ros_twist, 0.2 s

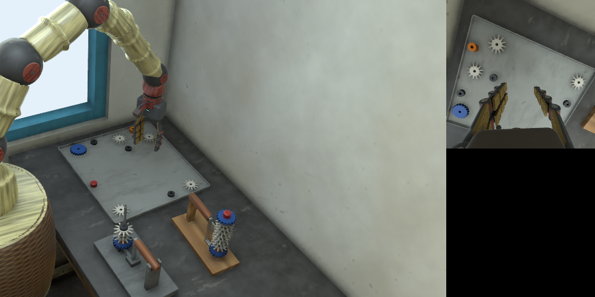R 622 182 98, -1 -1 -100, 47 -88 1, 64. Base. Camera -174 -1085 1295, 53 58 -62, 81 -56 17

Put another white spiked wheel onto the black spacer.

twist: {linear: {x: 0.132, y: 0.190, z: -0.043}, angular: {x: 0.00, y: 0.00, z: -0.06}}
gripper: {position: 0.064}
cmd_vel: {linear: {x: 0.000, y: 0.000}, angular: {z: 0.00}}
